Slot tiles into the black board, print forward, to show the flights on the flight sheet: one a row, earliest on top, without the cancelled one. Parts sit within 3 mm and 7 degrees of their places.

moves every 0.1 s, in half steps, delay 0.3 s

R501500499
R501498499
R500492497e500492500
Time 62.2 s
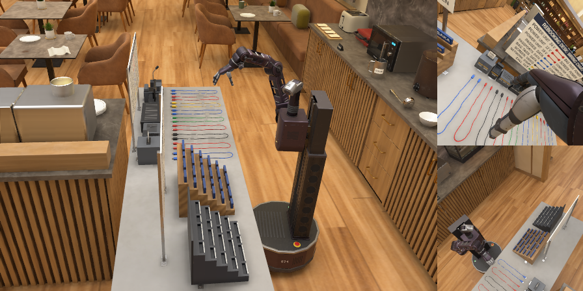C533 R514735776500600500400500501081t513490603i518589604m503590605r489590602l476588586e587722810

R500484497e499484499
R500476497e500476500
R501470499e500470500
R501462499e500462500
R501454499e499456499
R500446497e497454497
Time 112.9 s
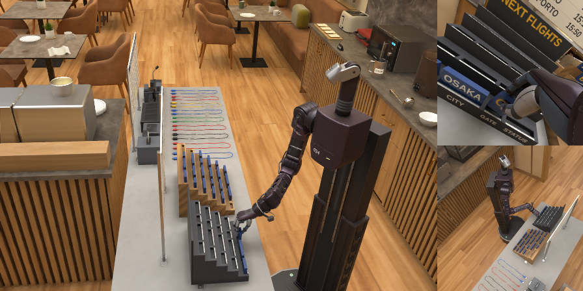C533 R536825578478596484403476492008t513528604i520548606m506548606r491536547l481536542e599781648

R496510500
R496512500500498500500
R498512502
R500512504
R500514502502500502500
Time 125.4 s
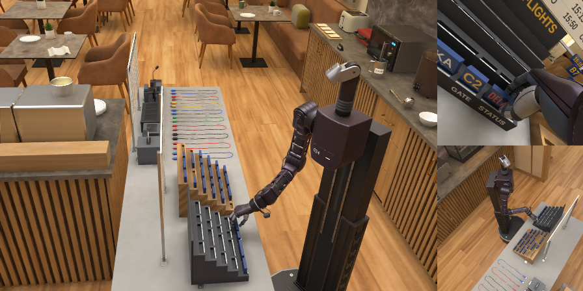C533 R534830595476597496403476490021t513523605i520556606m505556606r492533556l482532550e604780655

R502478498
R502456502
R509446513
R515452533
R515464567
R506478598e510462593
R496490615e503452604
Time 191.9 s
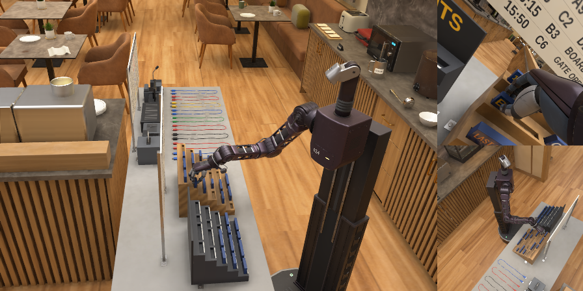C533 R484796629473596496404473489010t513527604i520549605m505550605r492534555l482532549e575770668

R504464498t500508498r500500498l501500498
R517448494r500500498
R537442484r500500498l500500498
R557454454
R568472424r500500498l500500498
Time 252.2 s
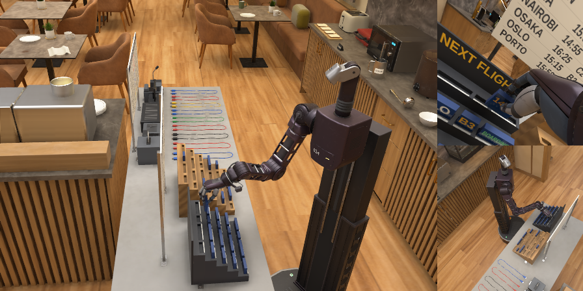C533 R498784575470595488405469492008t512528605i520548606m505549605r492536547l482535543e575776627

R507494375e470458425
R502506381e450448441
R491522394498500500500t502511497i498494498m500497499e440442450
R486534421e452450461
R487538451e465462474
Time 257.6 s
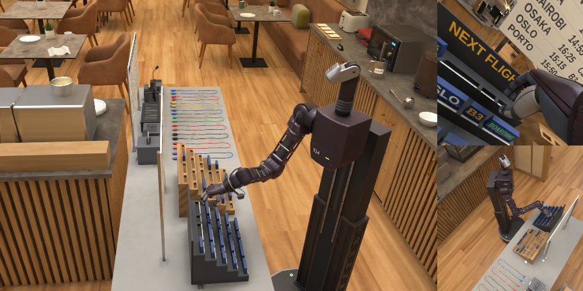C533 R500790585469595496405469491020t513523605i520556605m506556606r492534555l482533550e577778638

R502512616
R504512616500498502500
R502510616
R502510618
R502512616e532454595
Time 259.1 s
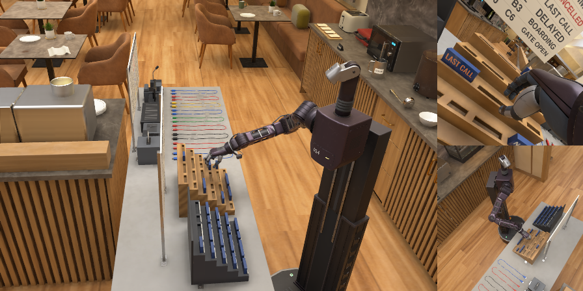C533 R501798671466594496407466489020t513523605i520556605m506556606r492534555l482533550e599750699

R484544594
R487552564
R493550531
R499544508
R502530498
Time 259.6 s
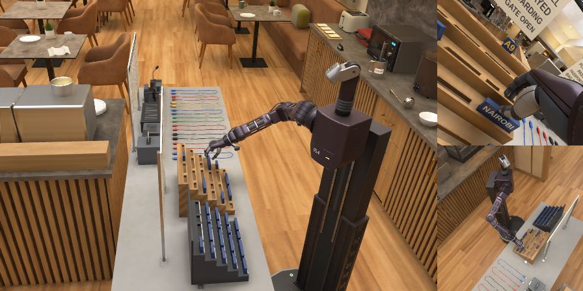C533 R499807695466594495407466489020t513523605i520556605m506556606r492534555l482533550e592738705

hold
R502504498
hold
hold
hold
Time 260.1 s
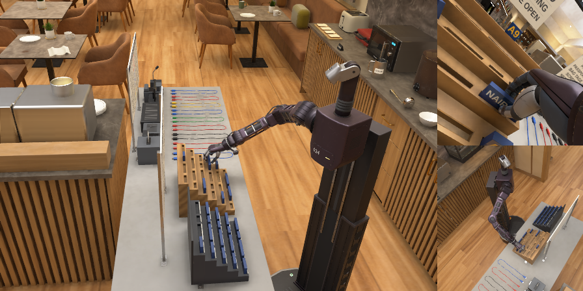C533 R499813697466594496407466489020t513523605i520556605m506556606r492534555l482533550e590742703

hold
R499498494
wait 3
Rt500507500i500494500m499494500
hold
Rt500507499i500494499m500493499
Rt500503499i500494499m500493499
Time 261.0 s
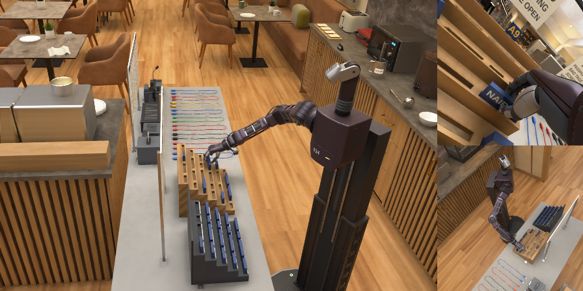C533 R499813696466594496407466489018t513524605i520555606m506555606r492534555l482533550e590742703

Rt500506498i500497499m500497498
Rt501511497i499497499m500497498r500500498l501500498
R500496496t501513496i499497499
R500482496m500496498r500500497
R502464496t501511497l500500498
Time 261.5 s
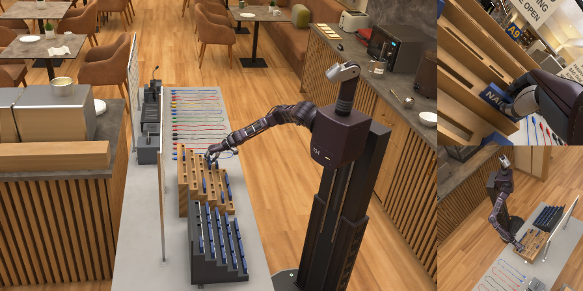C533 R499813696466594496407466489009t513528605i520550605m505550605r492534555l482533549e590742703

R513444491t501510497i499495498r500500498
R524434479
R529434447r500500498l501501498
R523442411e542518496
R510458384e524544479
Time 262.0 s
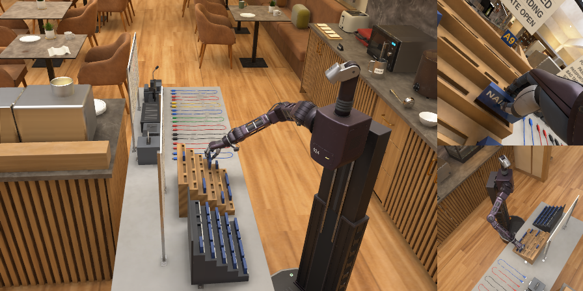C533 R501804695466594496406466489008t513529605i519550605m506550605r492534552l482533546e595737706

R499474375r500500498l500500498e503558468
R493484372498500498500e488566459
R493486372
R493486372498498498500r499501499l500501499
R495486372498498498500
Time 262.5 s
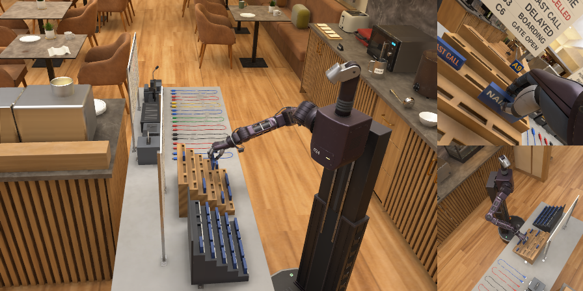C533 R503795670466594496406466490008t513529605i519550605m506550605r492534549l483534544e600748701

R495484372
R495484374496500498500
R495484374r500501499
R495484372
R495486374498500498500
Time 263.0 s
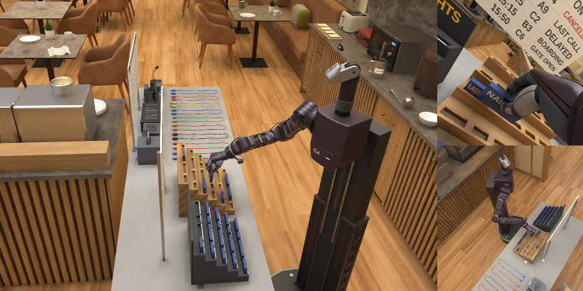C533 R502792641468594494406467490008t513529605i519550605m506550605r491535548l482535543e592762687

R495484372
R495486374498498498500e454530404
R495484374498498498500e455522400
R495486376e461516398
R497484374498500498500e466512389
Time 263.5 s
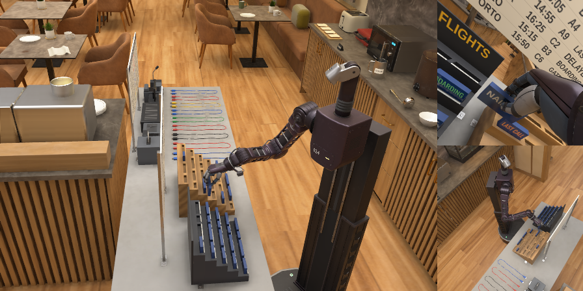C533 R500788611469595493406468491008t513529605i519550605m506550605r492535547l482535543e580773664

R497484374498500498500e470506389
R497484376e480500383
R497486376498500500500e486494383
R495488376498500500500
R488498383498500500500
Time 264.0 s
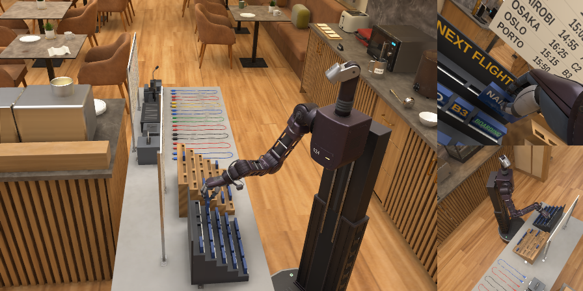C533 R499785581470595491405470491008t513529605i519550605m506550605r492535547l482535543e572776638

R483512393
R479528420
R483534450
R490526477
hold
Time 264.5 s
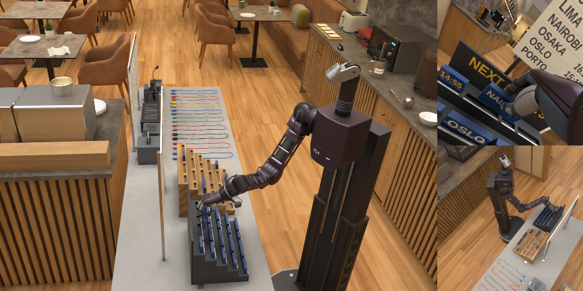C533 R495786555471595491405470491008t513529605i519550605m506550605r492535547l482535543e569771615

hold
hold
hold
hold
R504498502
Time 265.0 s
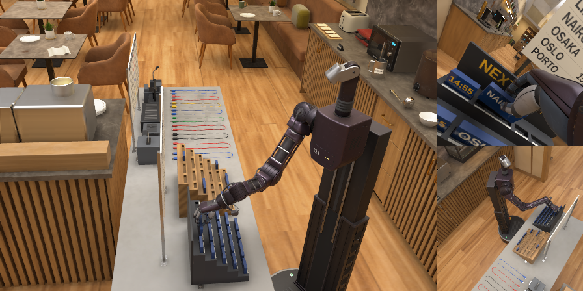C533 R494790552470595490405470491008t513529605i519550605m506550605r492535547l482535543e568769612

hold
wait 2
R500506500498498500500
R498512502498498498500
R498514504498498498500
R501512506
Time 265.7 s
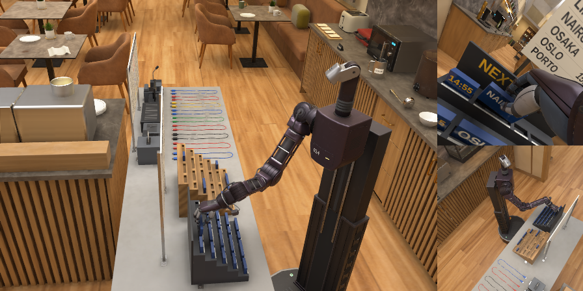C533 R494790552470595490405470491008t513529605i519550605m506550605r492535547l482535543e568770613

R503510506
R502512504502500502500
R504514498508500501500
R503518492514500503500t501508498i500497499m499497499
R503512490t500503500i500499500m500499500
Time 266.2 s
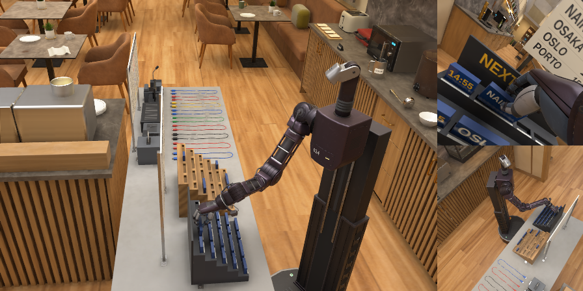C533 R493793554471595489405470490008t513529605i519550605m506550605r492535547l482535543e569770614

R502506496506500501500t500499500i500501500m500501500
Rt500497500i500503500m500503500
R502500500t500495500i500505500m500505500
Rt500494500i500505500m500505500r500500503l500500502
Rt500496500i500502500m500503500r500499503l500499503
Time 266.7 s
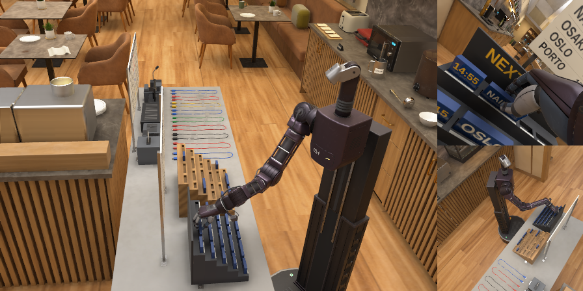C533 R493796553470595495405470488012t513528605i520552605m506552605r492535547l482535543e568770612

Rr500499506l500498505
Rt500500499l500499503
Rr500499504l500500503
Rr500500502l500500501
Rl500500501
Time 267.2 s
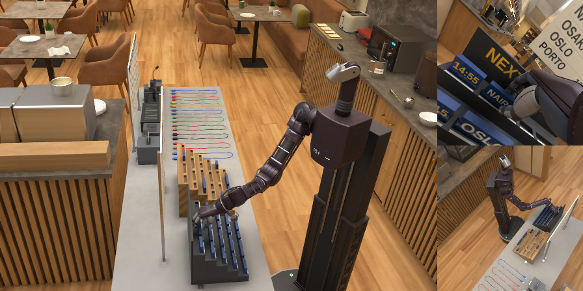C533 R493796553470595495405470488020t513523605i520555605m505556605r492534553l482533547e568770612

Rr500500501l500500501
hold
R504488500
R502466500
R507448507l501500501
R512442521
R513452549e496510539
R505464582l500499500
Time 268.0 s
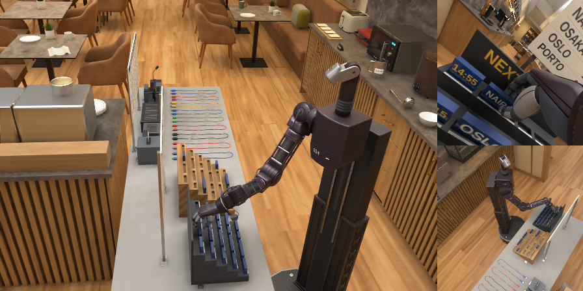C533 R493792553470595495405470488020t513523604i520555605m505556605r492534555l482533549e568769612

R491478608
R480484619
R472486620
R470486618500500502500
R470486616
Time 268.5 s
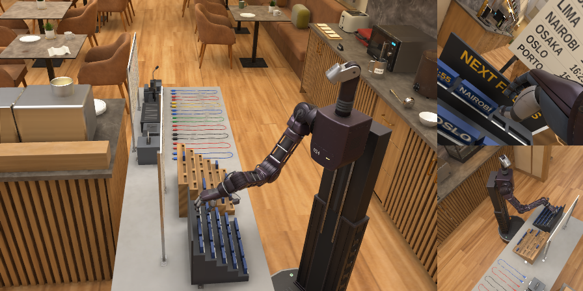C533 R493783569470595495405470488020t513523604i520555605m505556605r492534555l482533550e567773627

R472486616e492488595
R472486616502502502500
R470486618
R470486616500502502500
R470484616500500502500
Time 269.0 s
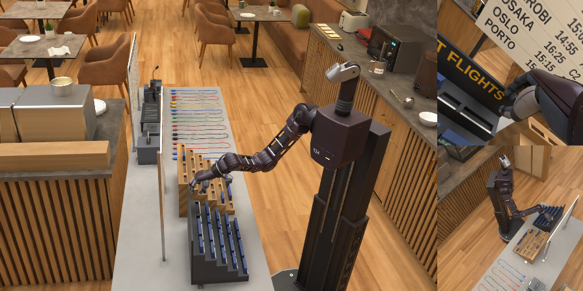C533 R486780598469595495406469488020t513523604i520555605m505556605r492534555l482532550e566771649

R470486616500500502500
R470486618
R470486616500500502500
R472486616
R472486616500502504500
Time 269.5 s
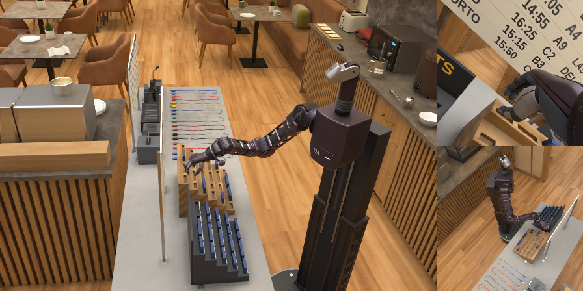C533 R478777626468595495406468488020t513523604i520555605m505556605r492534555l482532550e567764669

R470486616
R472498614
R474520613
R482540594
R489552564
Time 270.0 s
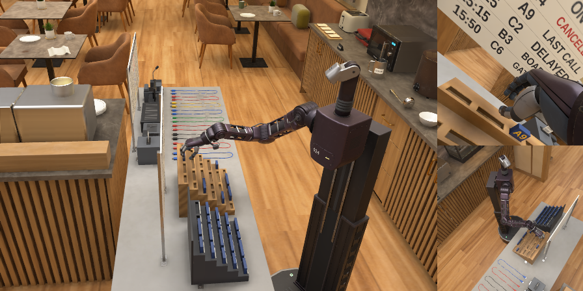C533 R471774654466594496407466489020t513523604i520555605m505556605r492534555l482532550e568755684

R497550530
R501546508
R502532500
hold
hold
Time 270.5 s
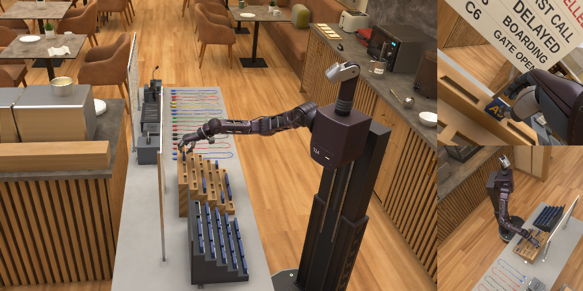C533 R467784671466594496407466489020t513523604i520555605m505556605r492534555l482532550e570753687

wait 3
R502498496
hold
hold
R502500496
hold
hold
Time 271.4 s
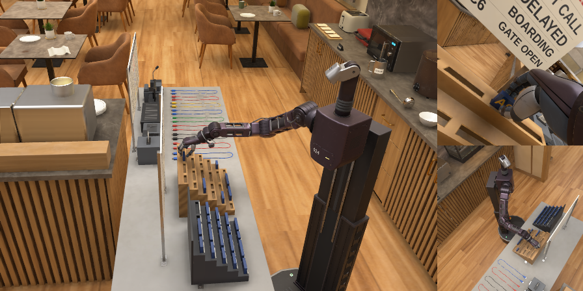C533 R467787671466594496407466489020t513523604i520555605m505556605r492534555l482532550e570753686

R500498498t499504500i500495500m500494500
hold
Ri500495500m500494500
Rt500503501i500495500m500494500
Rt500503500i500495500m500494500
Rt500499500i500494500m500499499
Rt501505498i500498499m500498498
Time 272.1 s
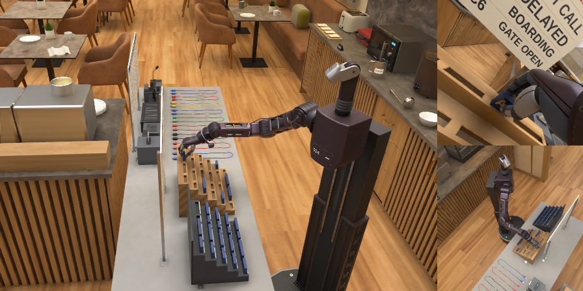C533 R467787671466594496407466489012t512526604i520550605m506550606r492534555l482532550e570753686

Rt501510497i499497498m499496497r500500498l500501498
R502498498t501512497l501500498
R502482498r500500497
R506462495i499496499l501500498
R517444492t501509497r500500498
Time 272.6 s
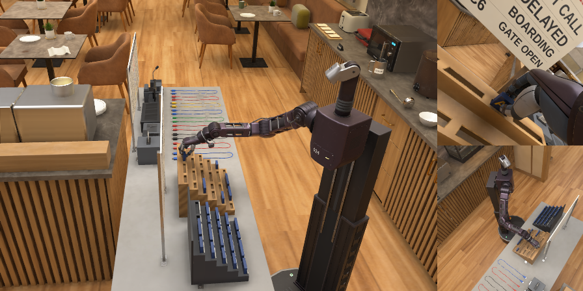C533 R467787671466594496407466489009t512527604i520548605m505548605r492534554l482533549e570753686

R532438481r500500498l500500498
R543446447
R547458413r500500498l500500498
R541480391498500498500
R532498386496500498500r500500498l500501498
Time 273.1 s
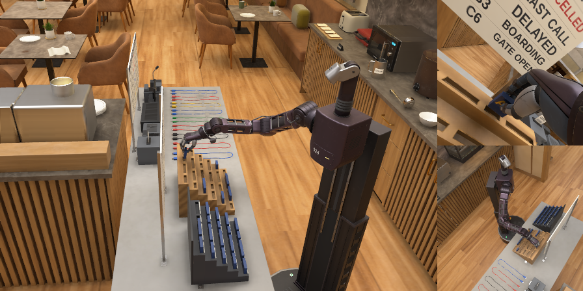C533 R471777669466594496407466489008t512527604i520548606m505548605r492534551l483533546e573753689

R524510387494500497500
R524512387494498497500
R524512389494498497500r500501499l500501499
R526512389494498499500
R526512389494500499500e489532437
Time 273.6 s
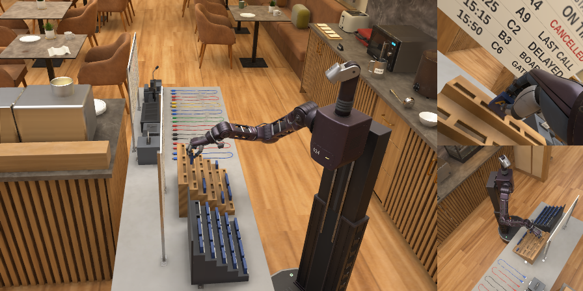C533 R479774644467594494406467491008t512527604i520548606m505548605r492533549l482534544e572762678

R526512389494500497500
R526512389494500497500i499495498m500496499r499501499
R526512389494498497500
R526510389494498499500
R527510391494500499500
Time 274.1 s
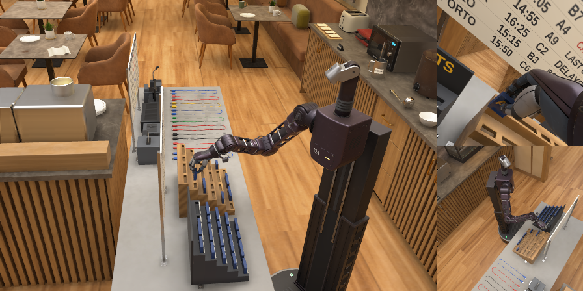C533 R485777618469594489406468492008t512527604i520548606m505548605r492534548l482535543e570769662

R527512391494500497500
R525514391494500499500
R519524389
R509534396498500500500
R502542419e498498446
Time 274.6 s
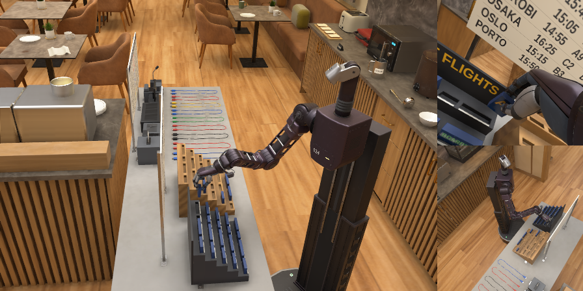C533 R491780592471594484405470493008t512527604i519548605m505548606r491535547l482535543e570774642

R497542450e492494477
R496530478
hold
R502500498
R504498498t500509497r500501499
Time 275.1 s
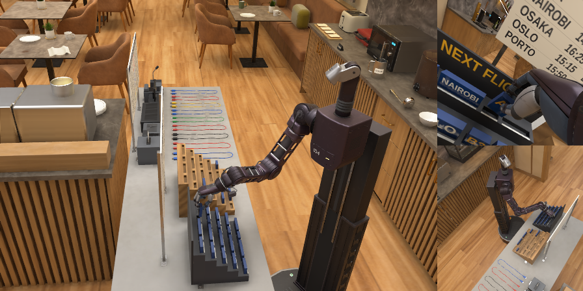C533 R492789572471594483405470493008t512527604i519548605m505548606r491535547l482535543e570774631

hold
R500502498502500500500
R496508498506498499500
R496510500508498501500
R498510502
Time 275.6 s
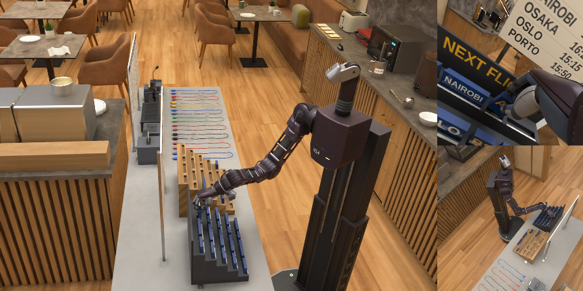C533 R491790572471594483405470493008t512527604i519548605m505548606r491536547l482535543e570774631

R500510504
R502512504
R502514500510500501500
R503518488524500503500
R502516484528500503500t500505499i500498499m500498499
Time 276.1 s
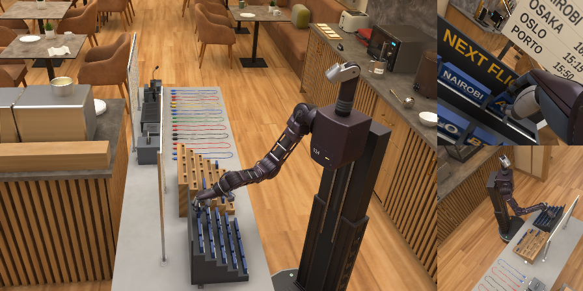C533 R490792573471595486405470492008t512527604i519548605m505548606r491536547l482535543e569774631

R503508488518502502500t499500500i500499500m500499500
Rt500498500i500502500m500502500
Rt500496500i500504500m500505500
Rt500496500i500505500
Rt500497500i500505500m500506500r500500501l500500501
